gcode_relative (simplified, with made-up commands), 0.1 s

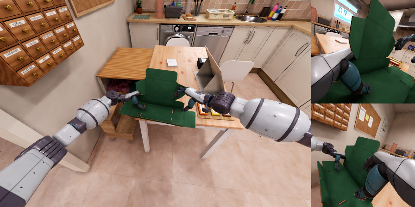R 706 -114 885, 17 47 -86, 80 45 40, 80, tips 22 8 154, 30 109 155, 6 108 155. L 791 116 771, -19 -78 -60, -88 41 -25, 70, tips 23 -14 153, 30 -104 154, 5 -104 155. Base. Head 4 48. Camera 201 5 1424, 67 5 -74, 7 -100 0

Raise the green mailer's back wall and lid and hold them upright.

T1 G91 G1 X-5.7 Y-7.0 Z-3.2 A2.2 B1.6 C-2.5 S80.7
T2 G91 G1 X0.0 Y0.0 Z0.0 A0.0 B0.0 C0.0 S61.0
T2 M100 (thumb) 0.8 -1.8 0.0
